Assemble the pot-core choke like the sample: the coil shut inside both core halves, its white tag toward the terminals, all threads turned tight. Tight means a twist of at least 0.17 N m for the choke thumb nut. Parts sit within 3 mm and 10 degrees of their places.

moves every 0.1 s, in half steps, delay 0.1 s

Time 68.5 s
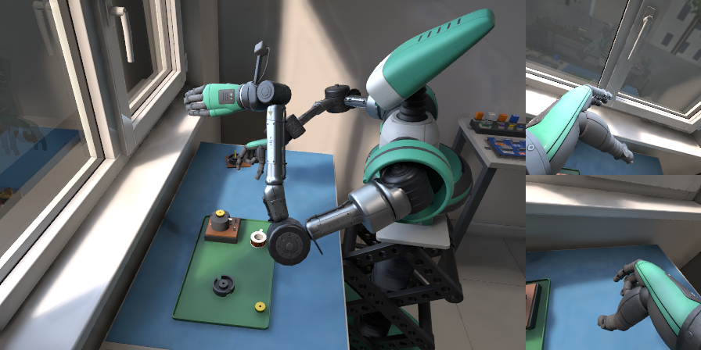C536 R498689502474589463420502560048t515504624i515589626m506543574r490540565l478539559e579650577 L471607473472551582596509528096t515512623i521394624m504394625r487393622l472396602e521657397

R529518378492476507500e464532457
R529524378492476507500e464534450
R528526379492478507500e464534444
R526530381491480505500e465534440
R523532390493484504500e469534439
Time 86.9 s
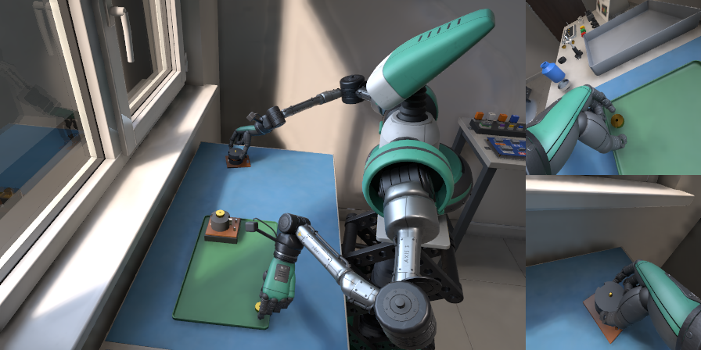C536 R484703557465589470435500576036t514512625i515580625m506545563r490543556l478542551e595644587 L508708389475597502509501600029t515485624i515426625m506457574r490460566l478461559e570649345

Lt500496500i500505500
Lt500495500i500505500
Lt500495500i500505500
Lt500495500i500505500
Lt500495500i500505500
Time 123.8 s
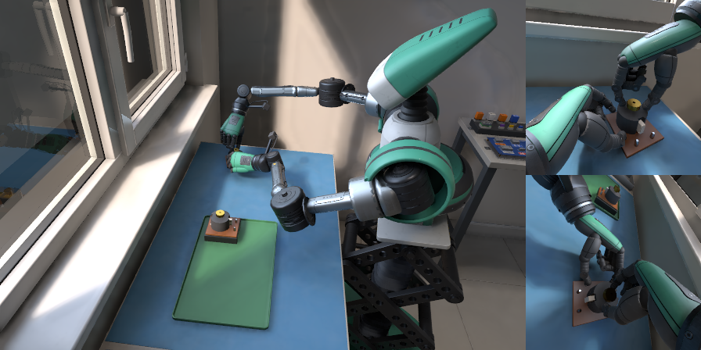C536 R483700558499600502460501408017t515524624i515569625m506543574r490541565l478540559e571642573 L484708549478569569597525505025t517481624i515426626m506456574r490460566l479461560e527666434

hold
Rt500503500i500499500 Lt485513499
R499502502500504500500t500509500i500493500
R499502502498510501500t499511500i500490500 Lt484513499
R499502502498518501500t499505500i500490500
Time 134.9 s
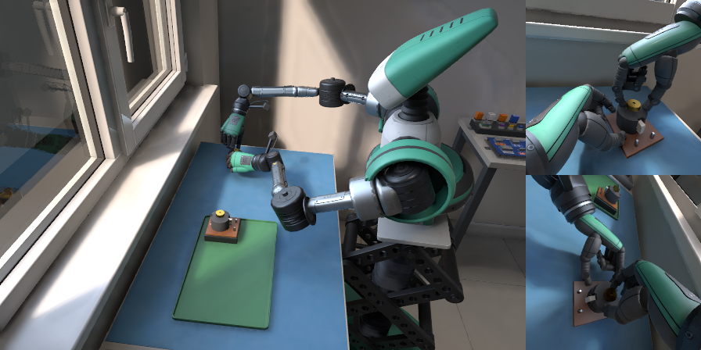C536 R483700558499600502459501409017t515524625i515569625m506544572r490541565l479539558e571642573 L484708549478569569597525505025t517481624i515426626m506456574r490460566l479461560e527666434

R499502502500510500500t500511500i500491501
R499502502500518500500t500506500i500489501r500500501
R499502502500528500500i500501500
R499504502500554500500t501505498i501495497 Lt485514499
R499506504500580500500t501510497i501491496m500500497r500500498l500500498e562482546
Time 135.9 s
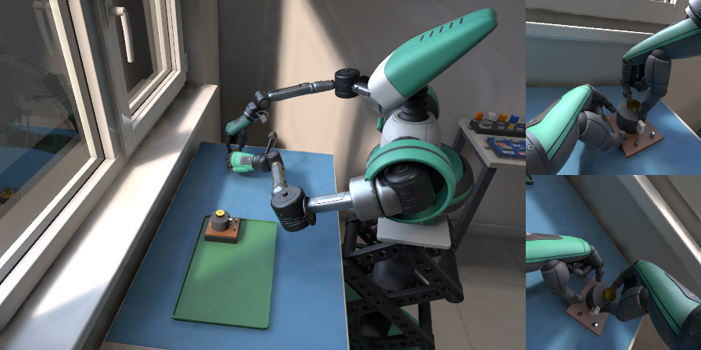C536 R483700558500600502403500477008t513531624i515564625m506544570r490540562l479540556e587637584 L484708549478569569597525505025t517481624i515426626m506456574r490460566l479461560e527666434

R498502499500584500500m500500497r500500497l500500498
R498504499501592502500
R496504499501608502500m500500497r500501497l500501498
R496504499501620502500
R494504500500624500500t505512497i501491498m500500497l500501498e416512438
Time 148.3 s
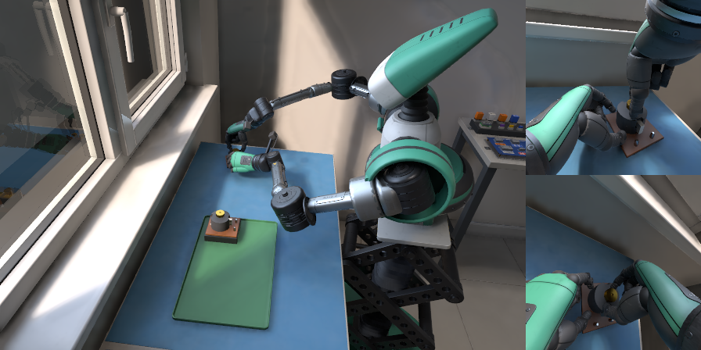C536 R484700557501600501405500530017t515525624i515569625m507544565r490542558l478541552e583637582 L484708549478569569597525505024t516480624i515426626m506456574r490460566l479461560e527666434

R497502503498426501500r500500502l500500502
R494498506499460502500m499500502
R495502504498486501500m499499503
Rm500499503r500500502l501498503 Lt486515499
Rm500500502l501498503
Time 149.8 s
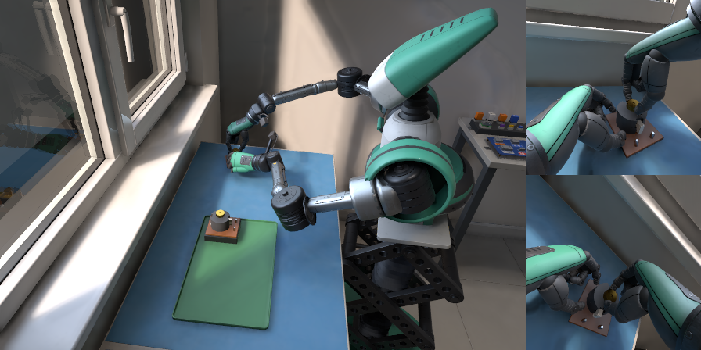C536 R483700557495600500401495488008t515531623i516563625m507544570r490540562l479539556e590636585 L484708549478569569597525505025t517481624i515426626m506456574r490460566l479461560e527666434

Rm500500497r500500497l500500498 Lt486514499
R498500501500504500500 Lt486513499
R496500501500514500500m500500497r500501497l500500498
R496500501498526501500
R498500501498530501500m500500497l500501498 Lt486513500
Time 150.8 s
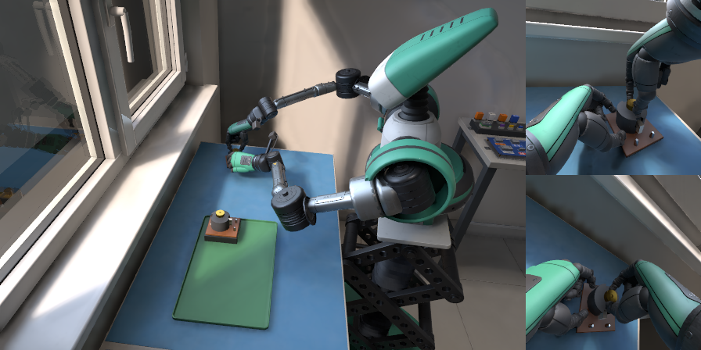C536 R483700557494600501402494520008t511531623i516563625m507545563r490542556l478541551e588637584 L484708549478569569597525505024t517480624i515426626m506456574r490460566l479461560e527666434

Lt485512500
hold
R498500501500506500500
R496502501500518500500t511538481
R496502501500528500500e486496494 Lt485513499
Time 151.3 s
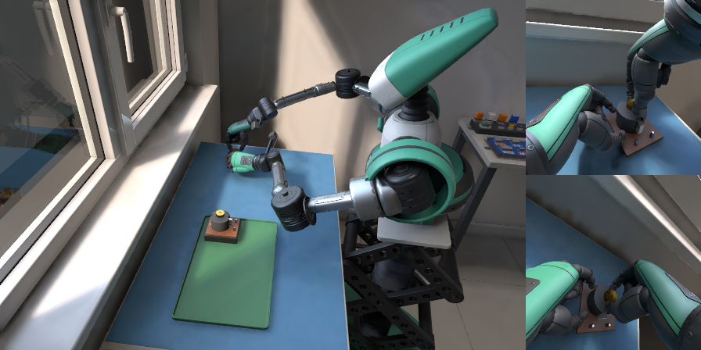C536 R483700557494600502403494523009t512531623i516563625m507545563r490543556l478542551e588637584 L484708549478569569597525505024t517480624i515426626m506456574r490460566l479461560e527666434

R498500501500530500500
R496502501500532500500
R496502501500532500500 Lt485514499
R496500501500528500500
R496500501500516500500
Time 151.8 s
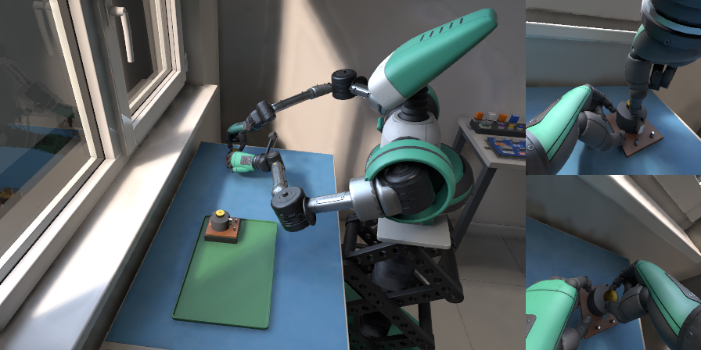C536 R483700557495600503414494550009t513531624i516563625m507545563r490543556l478542551e583638582 L484708549478569569597525505024t517480624i515426626m506456574r490460566l479461560e527666434

hold
hold
R498502501500512500500t512538481i506465482
R496502501500526500500 Lt485514499
R496502501500532500500
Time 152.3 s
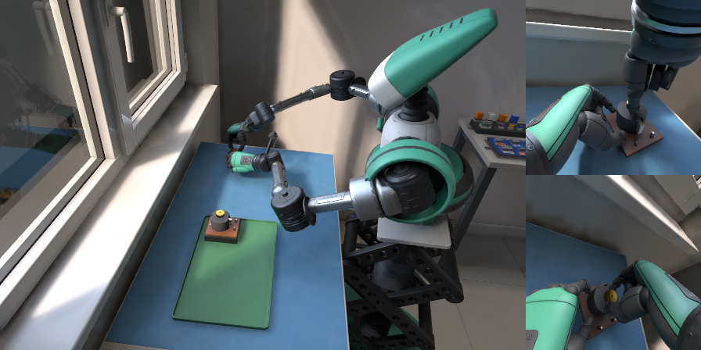C536 R483700557495600503418494557009t513531624i516563625m507545563r490543556l478542551e582638581 L484708549478569569597525505024t517480624i515426626m506456574r490460566l479461560e527666434

R496502501500532500500
R496502501500532500500
R496502501500530500500
R496500501499520498500t512538480e481496487
hold
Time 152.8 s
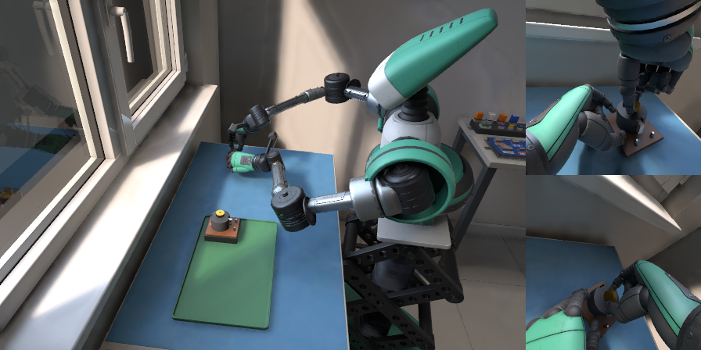C536 R483700557496600504436494576009t513531624i516563625m507545563r490543556l478542551e576639577 L484708549478569569597525505024t517480624i515426626m506456574r490460566l479461560e527666434

hold
Lt485515499
R496502501500502500500
R496502501500510500500t513538480
R496502501500520500500
R496502501500524500500
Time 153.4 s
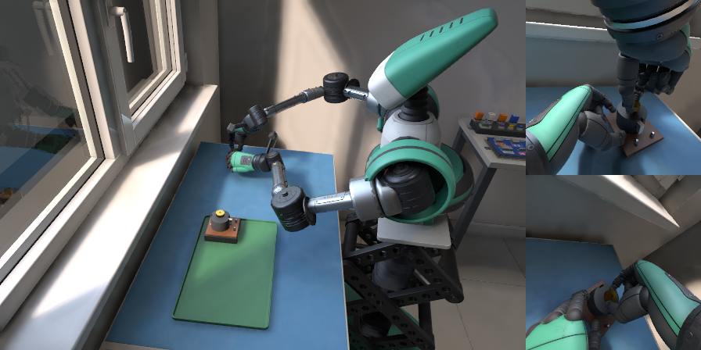C536 R483700557496600505440494580009t513531623i516563625m507545563r490543556l478542551e574639576 L484708549478569569597525505024t517480624i515426626m506456574r490460566l479461560e527666434

R496502501500526500500
R502504501499526498500t496529485i507464480
R507506496499522498500t493508497i506474485
R507506496499514498500t492507498i505475486 L500522500t484513499
Rt493506498i505477488 L501520502
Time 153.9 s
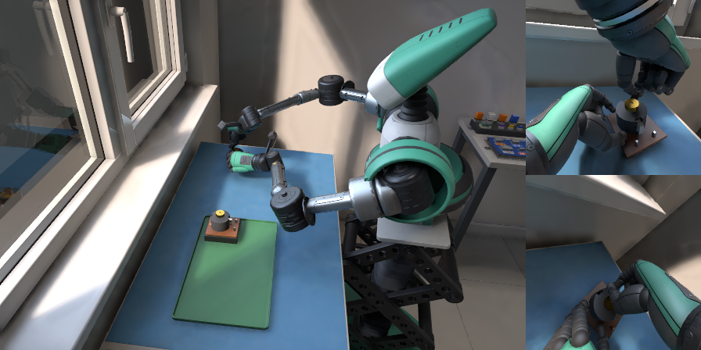C536 R482699558496600506458493591000t527558613i517550621m507545563r490543556l478542551e570640572 L484707549479569569597525505025t517481624i515426626m506456574r490460566l479461560e527666434

Rt492505498i504478488
Rt492504498i505479488 Lt484512499
R501500502500500500500
hold
Ri504479488
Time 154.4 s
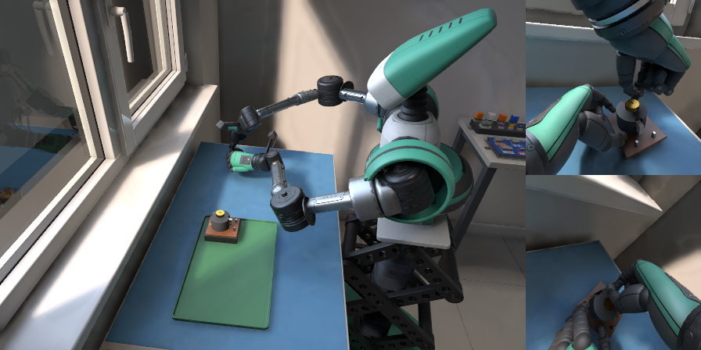C536 R481698558496600506460493591000t527557614i517550622m507545563r490543556l478542551e570640572 L484707549479569569597525505026t517481624i515426626m506456574r490460566l479461560e527666434

Rt493505497 L502520499t485512499
Rt493506496i503479489 Lt485511499
R500500500500500500500t493501499i502484493m500500498r500501499l500501499
Rt492494502i500491497m500501497r500501498l500501498
Rt490488505i497498501
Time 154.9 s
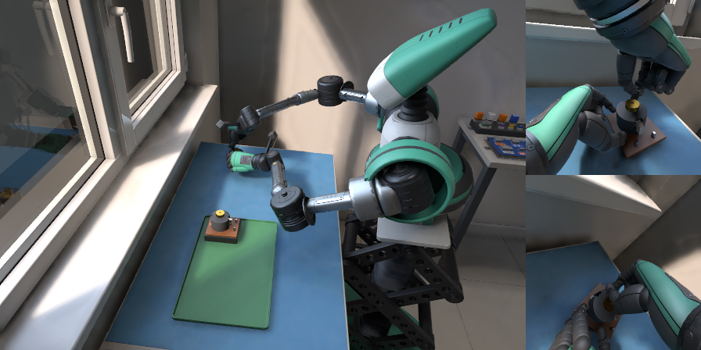C536 R481698559495600506461492592000t528556614i519550622m507545562r490544555l478542550e570640572 L484707549478569569597525505025t516481624i515426626m506456574r490460566l479461560e527666434

R499502498t489481507i496506504m500501498r499501498l500501499
Rt491483506i497505503m500499502r499499501l501499502
R500500500500500500500t494489503i498500500m500498505r500498504l501498503 Lt485511499
Rt496494503i499499500m500498506r500498505l501498504
Rt498498502i499498499m500499505r500499504l501499503 Lt485511499
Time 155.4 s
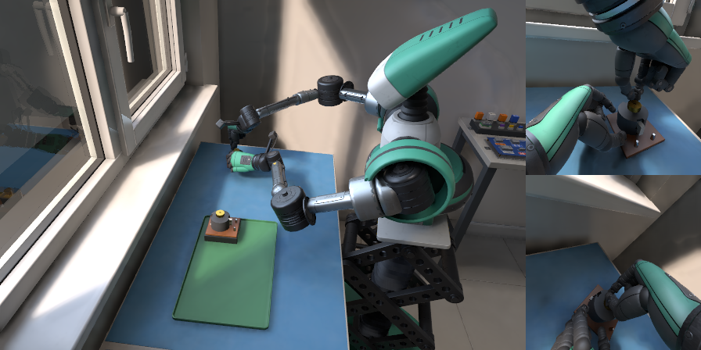C536 R481698558494600506461492592000t519540619i516554626m507545563r490542556l478541551e569640572 L484708549478569569597525505025t516481624i515426626m506456574r490460566l479461560e527666434

Rt497499502l501499502
Rt497499502i499499499m500500502r500500502l501499502
Rt497500502
Rt498498502i499503501m500500502 L499518498t486510499
Rt498492502i498509501m500499503r500500502l500500502
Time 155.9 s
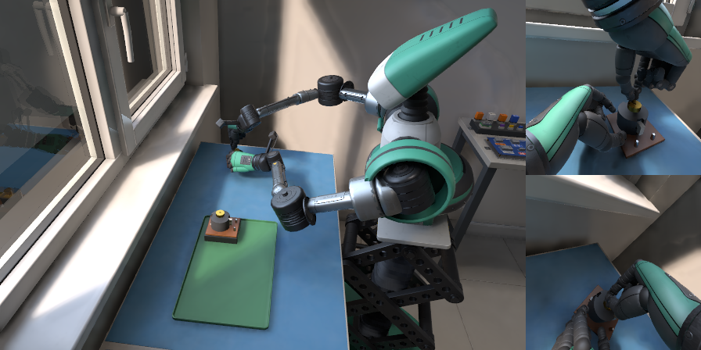C536 R481697558494600506461492592000t518541622i516552626m507544567r490542560l479540555e569639572 L484708549478569569597525505025t517481624i515426626m506456574r490460566l479461560e527666434

Rt498484502i498516501m499500505r500498503l500499504 L499520498
Rt497480502i497520501m499500506r500499504
Rt497479503i499515500r500499503
Rt497480503i500506499m500500502r500500502l500500502
Rt496481503r500500502 L498522499
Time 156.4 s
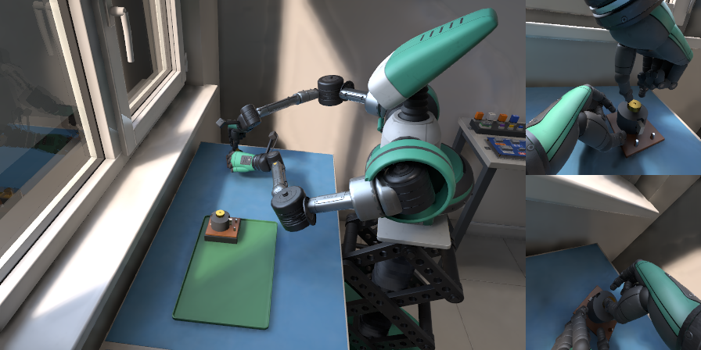C536 R481697559494600506461492592012t517531622i514572627m506544574r490540565l479539559e570639572 L484708549478569569597525505024t517480624i515426626m506456574r490460566l479461560e527666434

R500512500t497481502
Rt497482502
Rt500501500 Lt485511499
Rt501508500
Rt501509500
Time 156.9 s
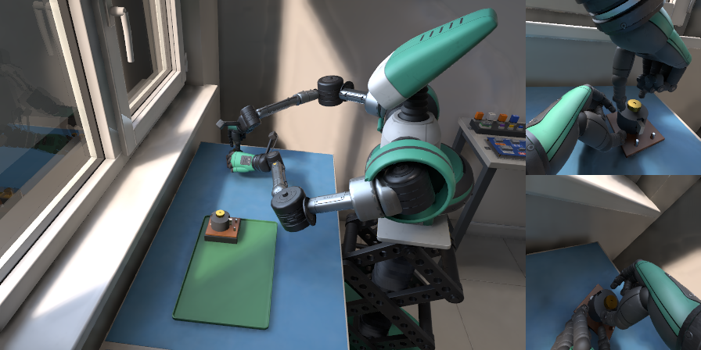C536 R481698558495600506461492592030t514513625i515571626m506544575r490540566l478539560e569640572 L484708549478569569597525505024t517480624i515426626m506456574r490460566l479461560e527666434

Rt501506500
hold
hold
R510510497493494492500t500502500i499498500
R519516492487486485500t500502500
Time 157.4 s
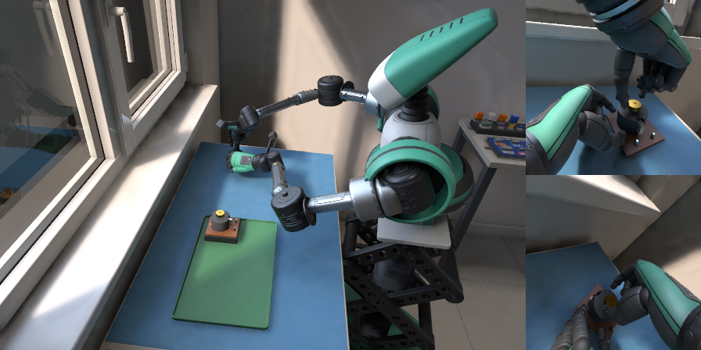C536 R481698558495600506460493592021t515522625i515571626m506544575r490540566l478539560e570640572 L484708549478569569597525505024t517480624i515426626m506456574r490460566l479461560e527666434

R515514493490462488500
R504506499494436495500
R499504502498422499500
R498502501498424501500e549490535
R498502501500452500500i501499499
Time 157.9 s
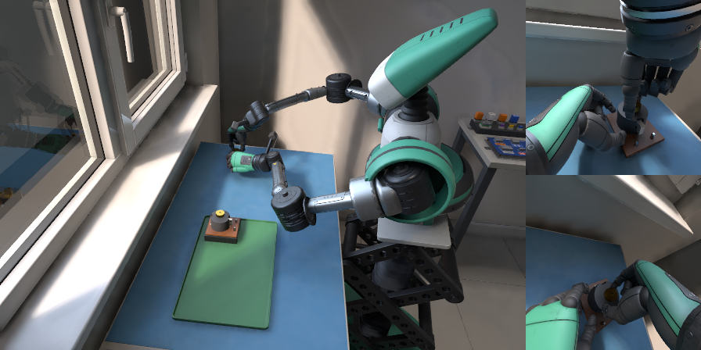C536 R484700557501600500419501559019t515524625i514570627m506544574r490540566l478539560e580639580 L484708549478569569597525505024t517480624i515426626m506456574r490460566l479461560e527666434

R498502501500482500500
Ri501499499 Lt485511500
R498502501498500501500i500499499 Lt484511500
R499502502
Lt484511499
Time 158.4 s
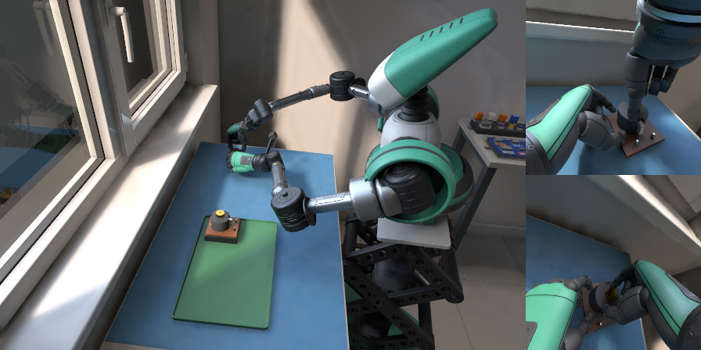C536 R484700557501600500414501552019t515524625i515570625m506544574r490540566l478539560e582639581 L484708549478569569597525505024t517480625i515426626m506456574r490460566l479461560e527666434

hold
hold
R499502502500502500500i500498500 Lt484512498
R499504502500506500500
hold
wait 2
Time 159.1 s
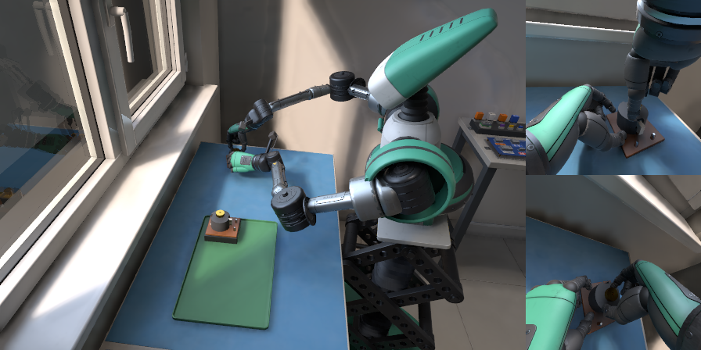C536 R484700557501600500416501554018t515524625i515570625m506544574r490540566l478539560e582639581 L484708549478569569597525505025t517481624i515426626m506456574r490460566l479461560e527666434

R497500503504500505500t500506500i499500501
R495498504507500510500t500512500
R495500504505500509500t501510498i501490499m500500499r500500499l501500499
Rt502523492i504473492m500500497r500500497l501500497
Rt504535483i506462483
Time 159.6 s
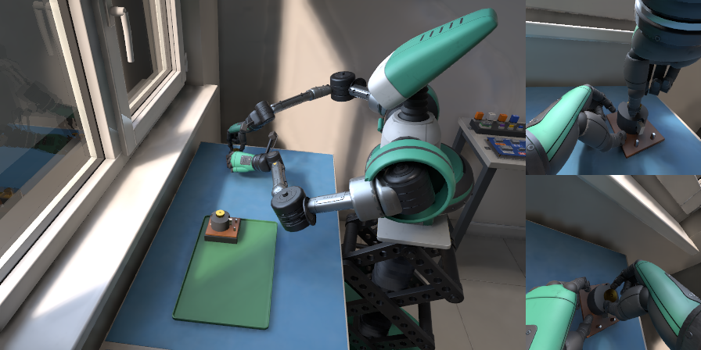C536 R484700557496600503416495554011t515530625i515568626m506544574r490540566l478539560e583639582 L484708549478569569597525505025t517481624i515426626m506456574r490460566l479461560e527666434

Rt504539480i507462480m500500497r500500497l501500497
Rt504540480i507461480m500500497r500500497l501500497
Ri507461479m500500497
R496502501500500500500m500500497r500500497l500500498
R496502501500502500500t504538480m500500497r500500497l500500498
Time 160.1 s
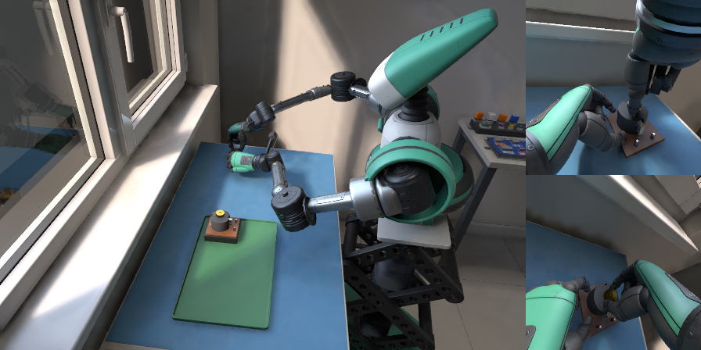C536 R484700557495600503416494554007t516532624i516564626m506544569r490540561l479539555e583639582 L484708549478569569597525505024t517480624i515426626m506456574r490460566l479461560e527666434

R496502501500512500500t504537481i508463481m500500497l500500498
R496502501500522500500t504537482i507464481m500500497r500501497l500501498
R496502501500528500500 Lt484511499
R496502501500530500500t505536483i507464482m500501497l500501499
R496502501500532500500i506465482r500501499l500501499
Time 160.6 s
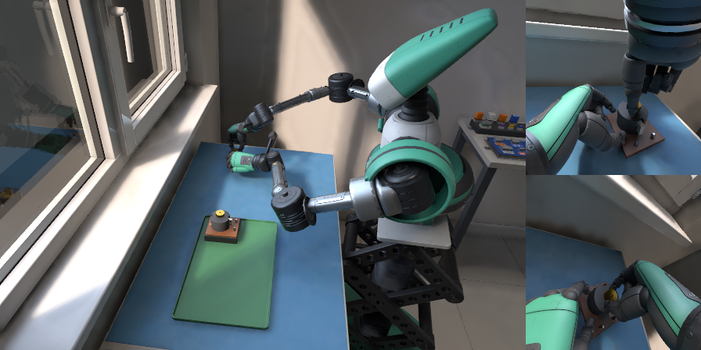C536 R484700557496600504426494567007t513532624i516564625m506544565r490541557l479540552e579640579 L484708549478569569597525505024t517480624i515426626m506456574r490460566l479461560e527666434

R496502501500530500500t508536483
R497502503500518500500t509535483r499501499l500501499
Ri506465483r499501499e493492496
R499500502t511535483r499502499 Lt483511499
Rt512537482i506465482
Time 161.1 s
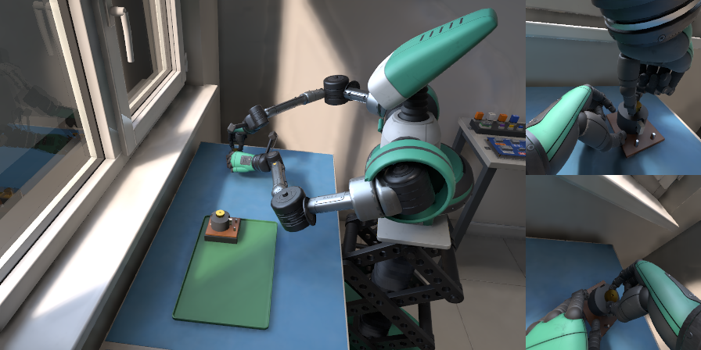C536 R483700557496600505438494578008t510532624i516563625m506545563r490542556l478541551e576640577 L484708549478569569597525505025t517480624i515426626m506456574r490460566l479461560e527666434

R499502502499502498500
R499502502499514498500
R499502502500524500500
R498502501500530500500t513537482i506466483
R499502502500532500500
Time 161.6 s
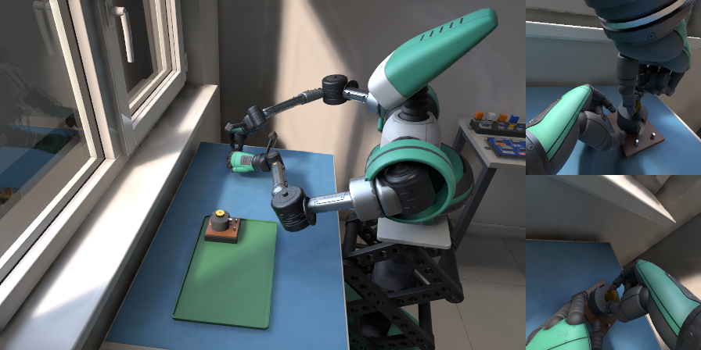C536 R483700557497600505444494583007t510532624i516563625m506545563r489543556l478541551e574640575 L484708549478569569597525505025t517480624i515426626m506456574r490460566l479461560e527666434

R499502502500532500500t516536482
R499500502500530500500
R499500502499520498500 Lt483510499
Rt518538481i506465482
hold
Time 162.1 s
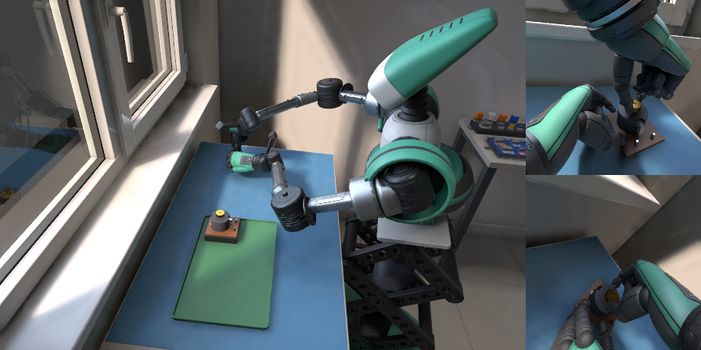C536 R483700557498600505466494594007t509532623i517563625m506545563r489543556l478541551e569642571 L484708549479569569597525505025t517480624i515426626m506456574r490460566l479461560e527666434

hold
Rt514530487i504473488
R498500501t504511497i501490497
R498498501t499500500i501500500
Rt499499500i500501500
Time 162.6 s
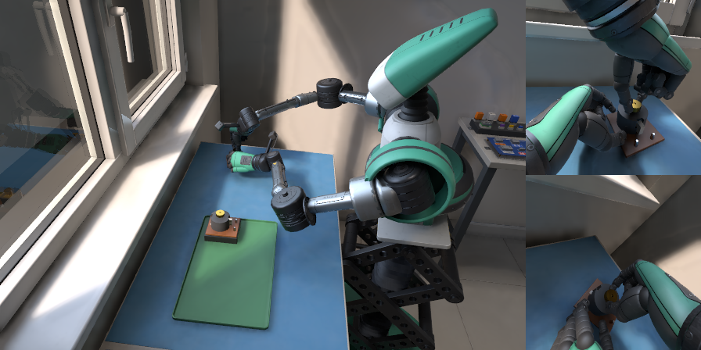C536 R483700557498600505466494594009t510531624i516564625m506545563r489543556l478541551e569642570 L484708549479569569597525505024t517480624i515426626m506456574r490460566l479461560e527666434

R498496501t500499500i500501500
R498494501t500498500i500502500 L499520498
R498488501t501493500i500505500m500499502r500499501l500499501 L499510498t483511499
R501478504t503488500i499512500m500499506r500499502 L498496494
R521452514t504488500m500498507r500498506l501498505 L502474472t484511499
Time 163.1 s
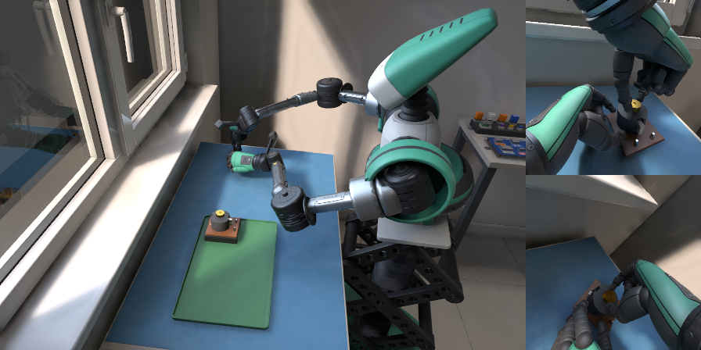C536 R483698557498600505466494594014t510527624i517568626m506545563r490543556l478541551e569641570 L484708549478569569597525505024t516480624i515426626m506456574r490460566l479461560e527666434

R545430524t504493500i499505499m500499507r500499504l501499504e540466540 L508456445
R562420531m500500506r500499506e553462549 L513442419t501500500e472480415
R566426532r500499505l500500502e558468545 L515440405t511493501e474474401
R554448525 L515450405t513491501e483476403
R534468517l500500502 L512460417e491480415
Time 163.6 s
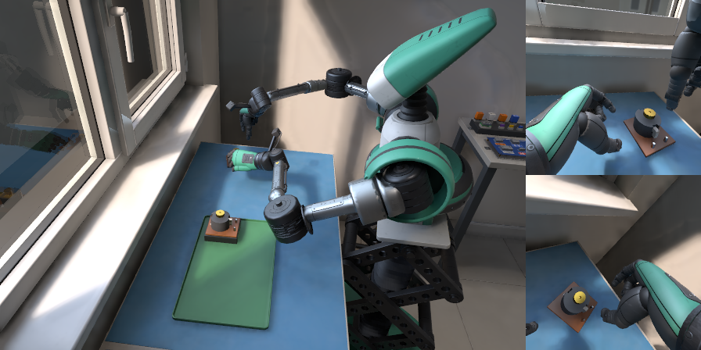C536 R494682564498600505467494594029t514516624i515577625m506543573r490541563l478540556e579634580 L486697534477570568596526505032t506487624i515426626m506456574r490460566l479461560e522662418

R515488508r500500501 L506472439
Rl501500502 L503482461
L503490482
hold
Rl500500501
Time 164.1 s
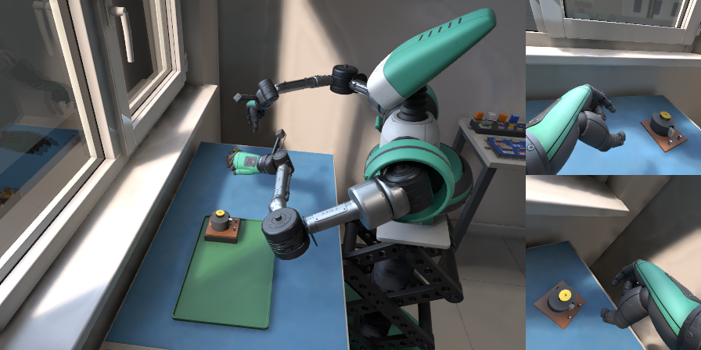C536 R498677566498600505467495594029t514516624i515577625m506543574r490540566l479539559e583632582 L488690520478570568596526505025t514481625i515426626m506456574r490460566l479461560e521659404

R500500500
hold
hold
R502498499
hold
R502498499
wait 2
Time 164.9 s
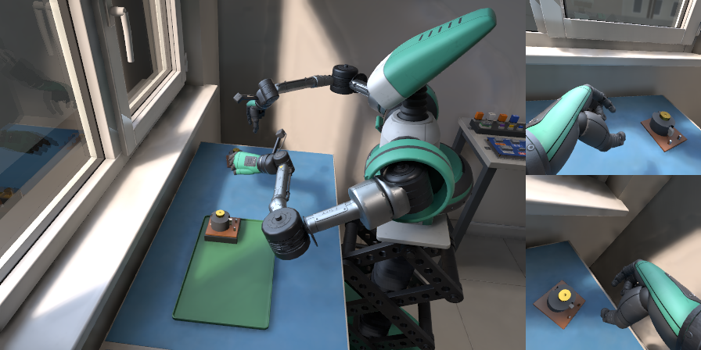C536 R499677566498600505467495594029t514516624i515577625m506543574r490540566l478539559e583632582 L488690520478570568596526505025t514481625i515426626m506456574r490460566l479461560e521659404

hold
hold
hold
hold
hold
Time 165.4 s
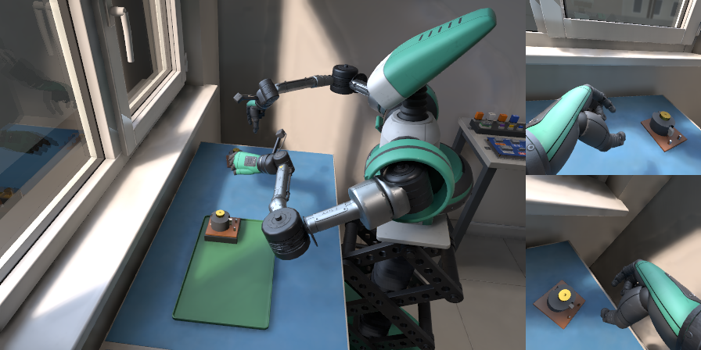C536 R499677566498600505467495594029t514516624i515577625m506543574r490540566l478539559e583632582 L488690520478570568596526505025t514481625i515426626m506456574r490460566l479461560e521659404

done
